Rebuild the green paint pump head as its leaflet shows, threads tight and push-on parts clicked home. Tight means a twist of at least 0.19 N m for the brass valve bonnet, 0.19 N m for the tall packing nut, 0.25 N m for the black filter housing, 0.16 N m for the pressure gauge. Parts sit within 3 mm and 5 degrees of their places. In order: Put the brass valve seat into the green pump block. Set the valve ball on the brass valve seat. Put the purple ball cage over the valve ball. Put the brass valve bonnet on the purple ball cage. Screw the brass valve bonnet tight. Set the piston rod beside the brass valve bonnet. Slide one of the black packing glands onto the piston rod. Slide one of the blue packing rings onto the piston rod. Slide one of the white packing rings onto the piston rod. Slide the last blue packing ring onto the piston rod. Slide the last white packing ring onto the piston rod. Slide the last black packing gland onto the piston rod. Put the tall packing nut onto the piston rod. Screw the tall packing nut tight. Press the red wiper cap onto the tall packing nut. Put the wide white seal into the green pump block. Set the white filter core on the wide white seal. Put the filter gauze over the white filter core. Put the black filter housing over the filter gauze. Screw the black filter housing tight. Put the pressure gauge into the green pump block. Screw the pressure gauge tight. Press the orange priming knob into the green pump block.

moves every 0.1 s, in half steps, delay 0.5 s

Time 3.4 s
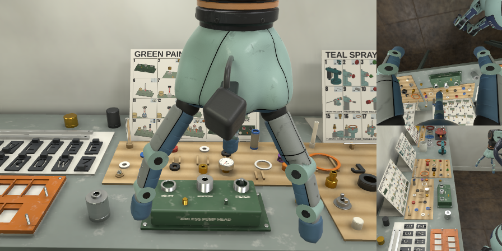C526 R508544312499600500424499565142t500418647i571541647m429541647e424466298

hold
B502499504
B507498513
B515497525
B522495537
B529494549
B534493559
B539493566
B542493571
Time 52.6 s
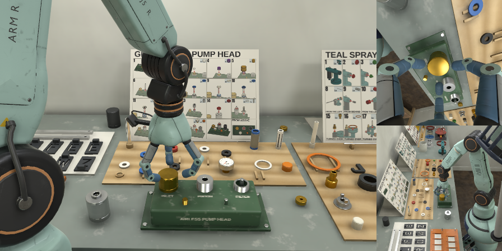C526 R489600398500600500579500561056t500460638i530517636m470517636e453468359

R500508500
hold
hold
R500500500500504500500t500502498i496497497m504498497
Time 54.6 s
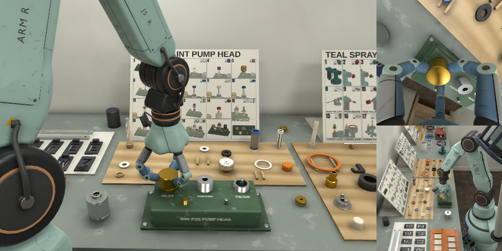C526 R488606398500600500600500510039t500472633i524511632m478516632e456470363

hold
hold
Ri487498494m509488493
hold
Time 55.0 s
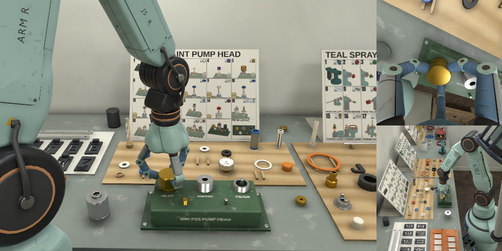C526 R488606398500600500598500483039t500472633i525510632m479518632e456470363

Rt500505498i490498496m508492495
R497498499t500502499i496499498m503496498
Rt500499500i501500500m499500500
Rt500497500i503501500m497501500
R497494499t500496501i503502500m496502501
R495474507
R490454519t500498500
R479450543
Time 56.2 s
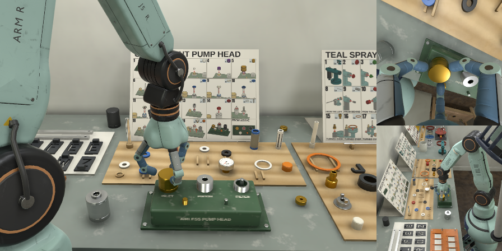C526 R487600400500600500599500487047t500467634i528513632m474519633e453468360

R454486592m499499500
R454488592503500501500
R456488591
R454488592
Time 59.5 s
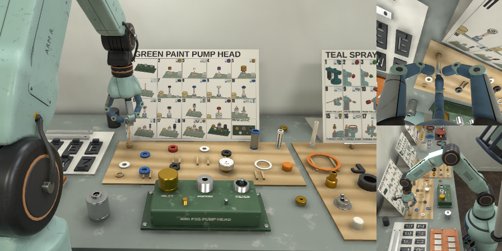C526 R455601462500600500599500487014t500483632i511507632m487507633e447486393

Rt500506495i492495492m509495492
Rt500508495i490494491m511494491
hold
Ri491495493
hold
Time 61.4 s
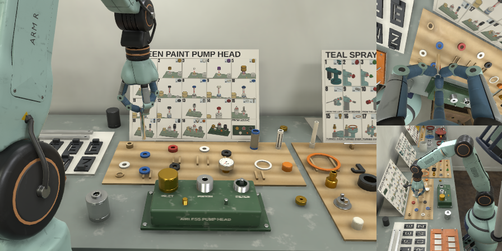C526 R473584441500600501599500487007t500486632i508505632m491505632e450472370

R567482417
R569484416
R565492421
R553508439
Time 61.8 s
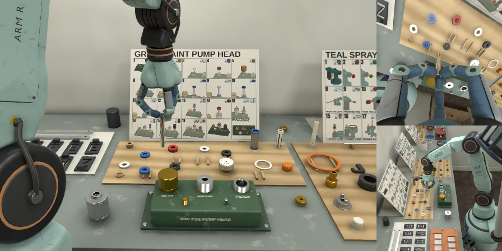C526 R488580423499600501599501487007t500486632i508505632m491505632e451468359

R535522461
R518518480
hold
R500500500
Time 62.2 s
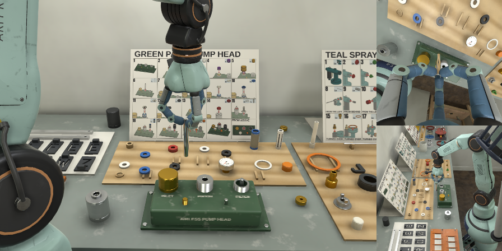C526 R501576407499600501599501487007t500486632i508505632m491505632e450466354

hold
R500500500
hold
hold
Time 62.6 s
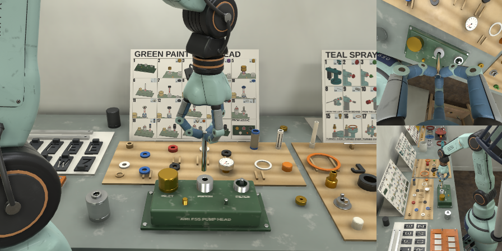C526 R509579398499600501599501487007t500486632i508505632m491505632e453467354

R498514501498500497500
R498528501497500495500
R498528501
R500520500
R500518500
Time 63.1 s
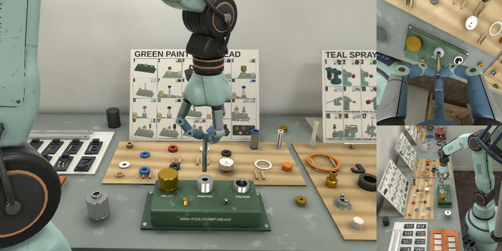C526 R509579398500600501599500487007t500486632i508505632m491505632e453467354

R500522500
R500526500
R500524500
R500512500
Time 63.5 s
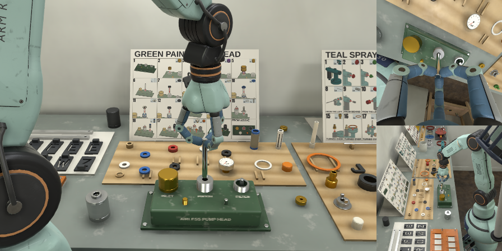C526 R509584398502600499599498487007t500486632i508505632m491505632e455467356

hold
R500500500
hold
hold
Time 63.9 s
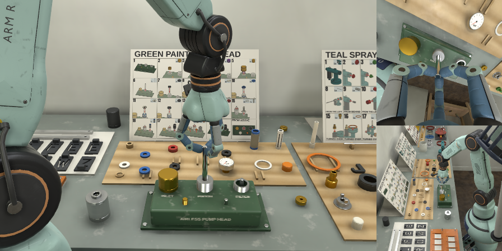C526 R509589398502600499599498487007t500486632i508505632m491505632e457469358

hold
R500498500t500503498i495497497m505497496
Rt500500501i499500500m501500500
R500498500t500498500i502501500m498501500
R499494503500502500500t500496500i504502500m496502500
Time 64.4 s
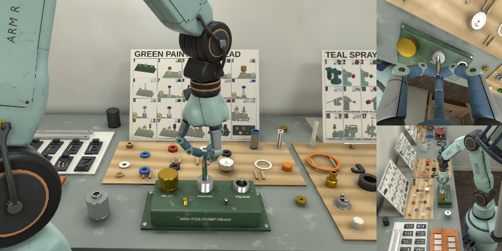C526 R509590398502600499599498487007t500486632i508505632m491505632e457469358

R494478513500512500500t500489499i511506499m489506499
R484468528500522500500t500482501i517510500m484510500
R471484554501526502500t500488501i514508500m487508500
R462510578501526502500
R459534584501526502500
R460548579501528502500t500501499
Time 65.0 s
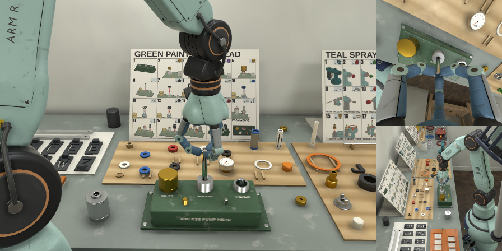C526 R509589398502600499599498485013t500483632i511506632m488507632e457469358

R461558576503528501500
R464564570503526501500
R469572562504526502500
R474578555504526502500
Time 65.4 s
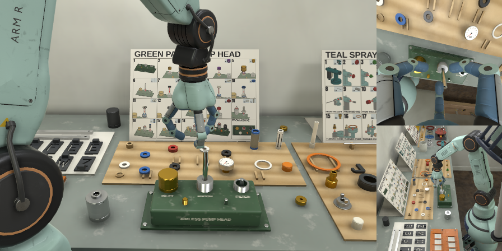C526 R501589413501600498593498464044t500469633i526515632m474515632e457470363

R482572533503524501500
R491556517503520501500
R498532504503512501500
hold
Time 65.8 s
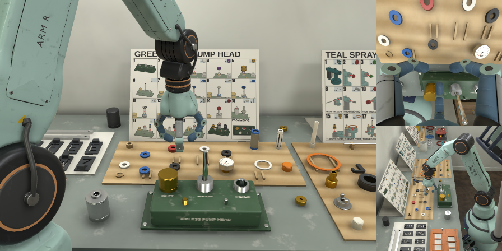C526 R494600427501600498585498448044t500470632i526515632m474515632e459475374

hold
hold
hold
hold
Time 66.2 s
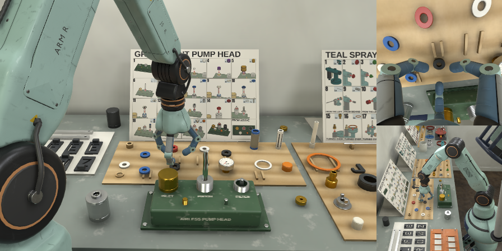C526 R490615433500600499575500434044t500470632i526515632m474515632e463484386

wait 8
R500516500t500503500i496498500m504498500
R502530499
R502530499t500506500m504498500
R500522500i496498500m504497500
R500512500i496498500m504497500
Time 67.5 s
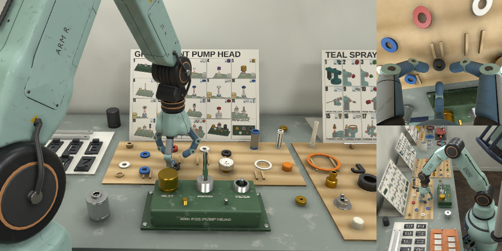C526 R490615433500600500575500434044t500470632i526515632m474515632e463484386

Rt500503500m504497500
Ri496498500m504498500
Rt500503500i496498500m504498500
Rt500503500i496498500m504498500
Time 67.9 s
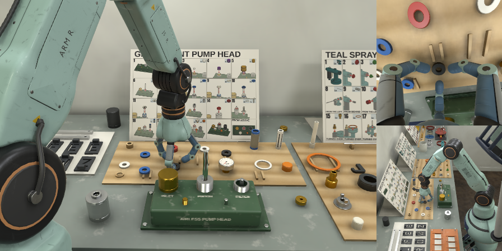C526 R491620433500600500575500434036t500474632i523513632m478513632e465487389

Rt500503500i496498500m504498500
Rt500501500i499499500m502499500
Rt500501499i497498498m503498498
Rt500504497i494496495m507496495
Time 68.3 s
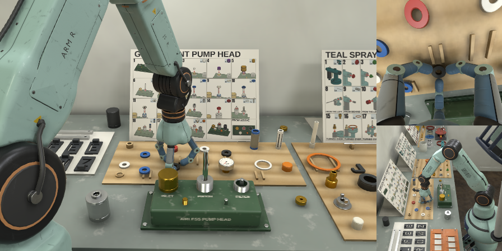C526 R491621433500600500575500434028t500477632i519511632m482511632e465488389

Rt500506496i491495493m509495493
Ri491495494
Rm509495494
hold
hold
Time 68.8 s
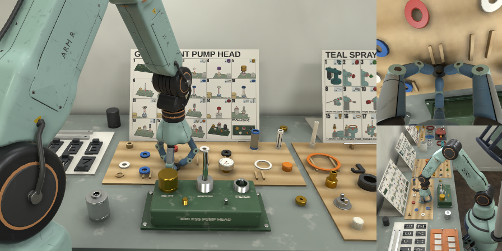C526 R491621433500600500575500434023t500479633i517510633m484509633e465487389

R501476497
R503450494
R510430478
R518422464
R523424452
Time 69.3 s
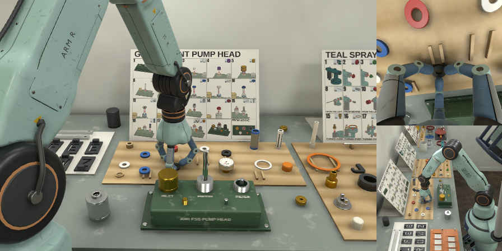C526 R491621433500600500575500434023t500479632i517510632m484509633e465487389

R528428444
R530432441
R533432437
R532434435
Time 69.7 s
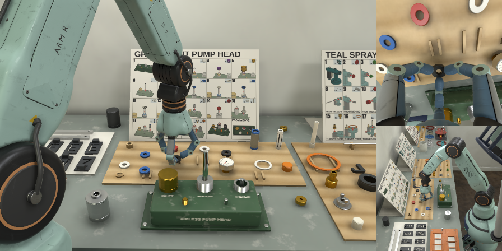C526 R492609430500600500575500434023t500479632i517509632m484509633e462479380

R532436435
R532438435497500499500
R531444438
R526470450
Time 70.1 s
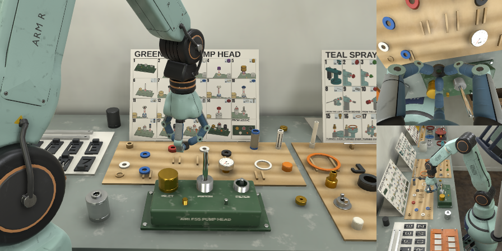C526 R498595420500600501575501434023t500479632i517509632m484509633e459473369

R519498466
R509506483
hold
R500500500
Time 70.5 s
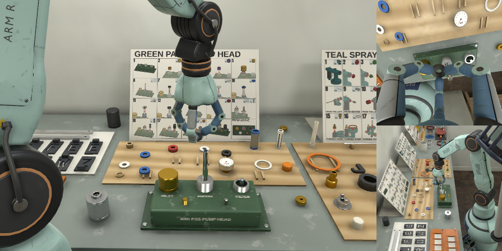C526 R506579404500600501575500434023t500479632i517509632m484509633e452467354

hold
hold
hold
hold
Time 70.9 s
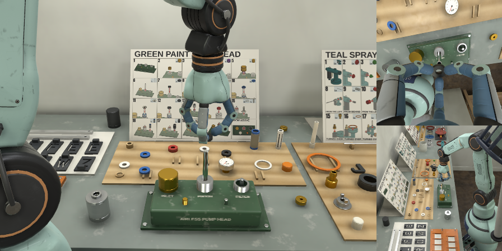C526 R509578398500600500575500434023t500479632i517509632m484509633e452466353

R500520500
R503538501
R503536501
R500526500
R499520498
R500522500
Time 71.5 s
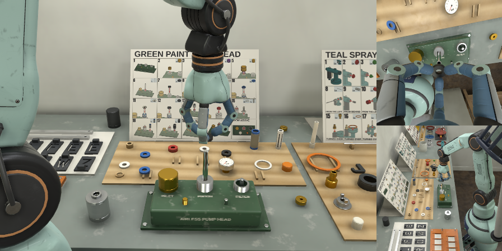C526 R509578398500600500575500434023t500479632i517509632m484509633e453467354

R500538500
R500554500
R500562500
R501562502
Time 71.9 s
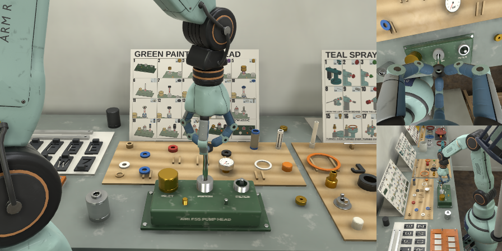C526 R509585398500600500575500434023t500479632i517509632m484509633e456468357

R500548500
R500532500
R500514500
hold
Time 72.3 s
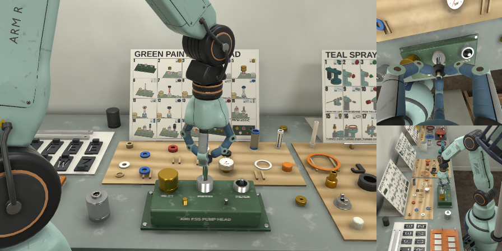C526 R509595397500600500575500434023t500479632i517509632m484509633e462471362

hold
R500500500t500503498i495498497m505497497
Rt500501500i499500500m501500500
R500498500t500498500i502501500m498501500
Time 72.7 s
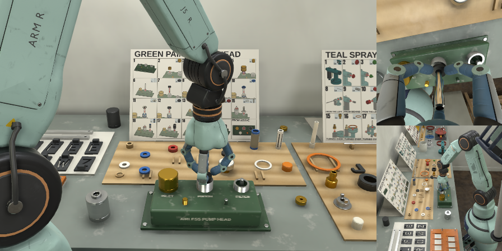C526 R509604398500600500575500434023t500479632i517509632m484509633e465473365

R498492501t500495500i504502500m496502500
R494470506t500490500i510505500m490506500
R484452512t500493500i508505500
R458458531
R433476553
R420500565
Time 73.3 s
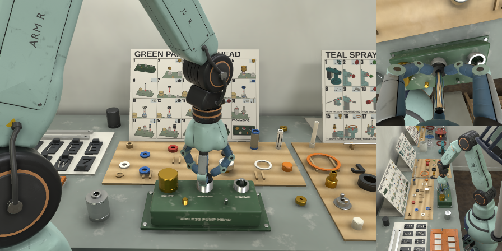C526 R509604398500600500575500434024t500478632i517510632m484510633e465473365

R418522566
R419534563
R421540562
R422546561
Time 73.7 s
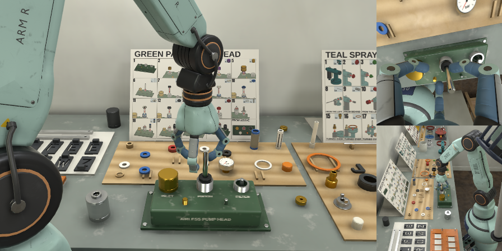C526 R503596402501600500575500434043t500470632i525515632m475515633e459470362

R429552557
R446554543
R467548524
R485530511
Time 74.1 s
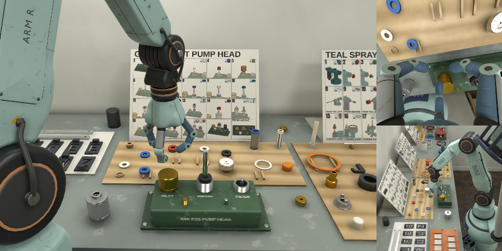C526 R483601418501600499575499434044t500470632i526515632m474515633e454472369

hold
hold
R502500499501500502500
hold
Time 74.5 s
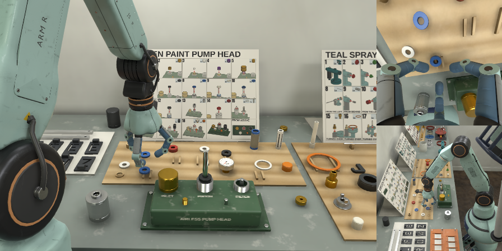C526 R471611427501600499575498434044t500470632i526515632m474515633e453477378

hold
hold
R499514498t500502500i496497500m505497500
R501528497
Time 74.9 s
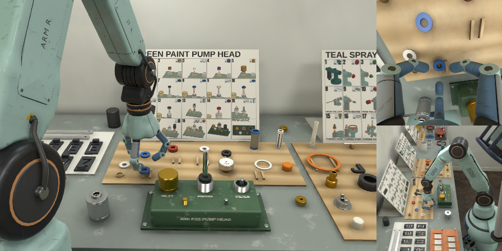C526 R470613427500600499575499434044t500470632i526515632m474515633e453479382

R502530499t500506500
R502522499i496498500m505497500
R500512500t500504500i496498500m505497500
R500504500t500503500i496498500
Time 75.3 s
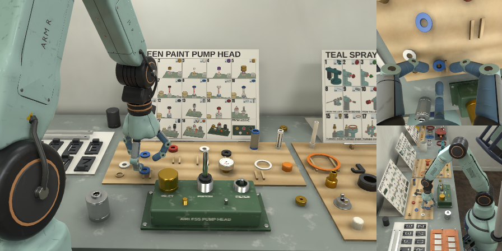C526 R470615427500600500575500434043t500470632i525515632m474515633e454479382

Rt500503500i496498500m505497500
Rt500503500i496498500m505497500
Rt500504500i496498500m505497500
Rt500504500i496498500m505497499
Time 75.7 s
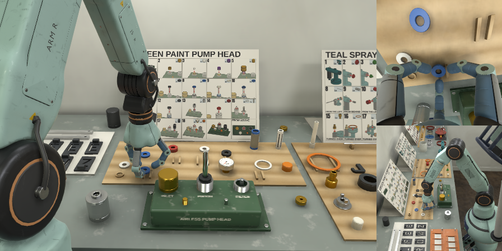C526 R471619427500600499575500434032t500476632i521512633m480512633e455482385

Rt500501499i497498498m504498497
Rt500504497i493496495m507496494
Rt500506495i490494492m510494492
Ri490495493
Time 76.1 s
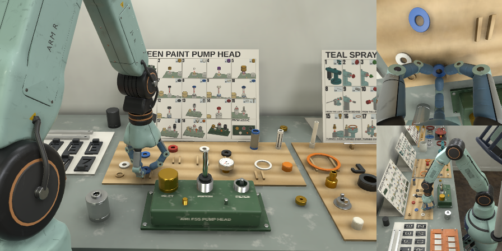C526 R471620427500600500575500434023t500479633i517510633m485509634e455482386

Rm510495493
Ri491495494
hold
hold
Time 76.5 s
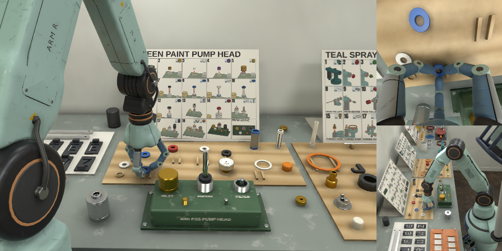C526 R471620427500600500575500434023t500478633i517510633m485508633e455482386

R506476494
R514450487
R532434475
R548430463
R557430455
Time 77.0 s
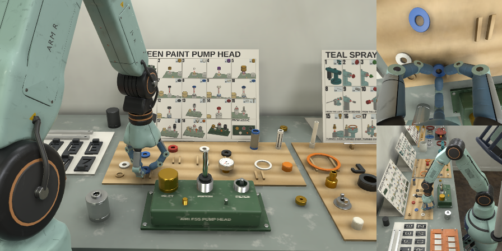C526 R471620427500600500575500434023t500478633i517510633m485508633e455482386

R560434451
R561434450
R563434449
R564436451
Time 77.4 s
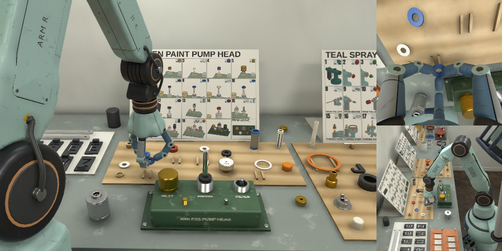C526 R477607422500600500575500434023t500478633i517510633m485508633e454475374

R562436452
R562438452
R561444450
R551472461
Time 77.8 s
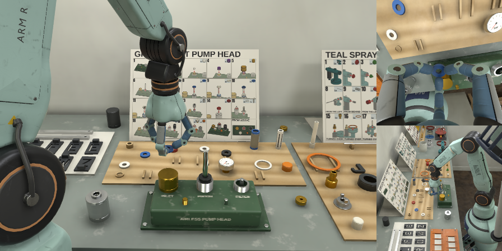C526 R491592412499600501575501434023t500478633i517510633m485508633e453469361

R535498473
R518506487
hold
R500500500499500498500
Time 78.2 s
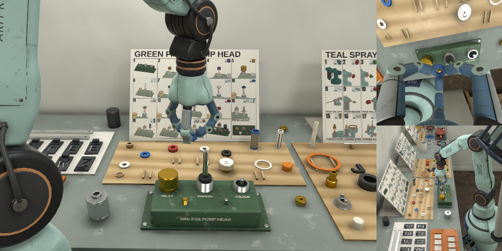C526 R503580402499600501575501434023t500478633i517510633m485508633e451467354

hold
hold
hold
hold
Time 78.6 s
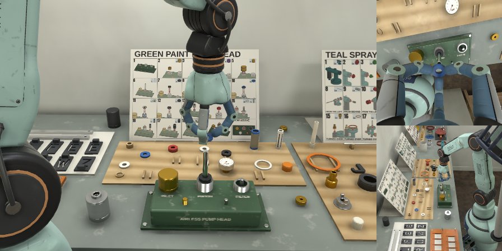C526 R509578397499600500575501434023t500478633i517510633m485508633e452467353

R500518500
R499536498i491494494m511496493
R499536498
R500526500
R500520500
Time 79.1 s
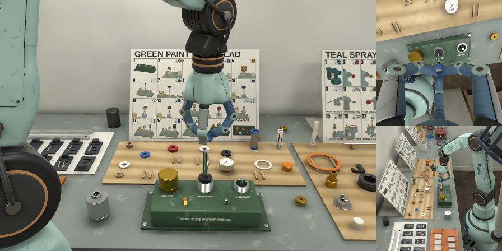C526 R509578397500600500575500434023t500478633i517510633m485508633e452467353

R500520500
R502532499t500506497i492495495m509497495
R502546499t500504497i494495495m508498495
R500558500
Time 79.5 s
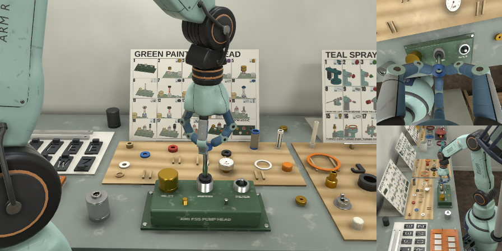C526 R509585397500600500575500434023t500478633i517510633m485508633e455467355

R500558500
R500544500t500505497i493495495
R500530500i493496495m507497496
R500514500
